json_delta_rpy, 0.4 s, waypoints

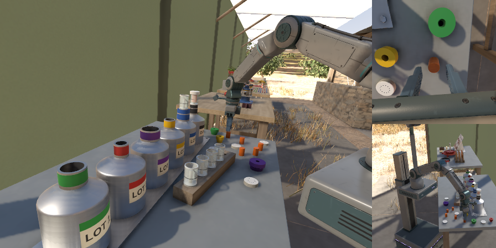R 695 -123 55, 0 0 -100, 59 -81 1, 42. Base. Camera 16 622 338, 79 -55 -27, -56 -83 6

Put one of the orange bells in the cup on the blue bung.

{"arm": {"position": {"x": -0.6, "y": 0.2, "z": -15.3}, "rotation": {"roll": -0.1, "pitch": -0.1, "yaw": 0.0}}, "base": {"forward": 0.1, "left": 0.0, "turn_left": 0.0}}
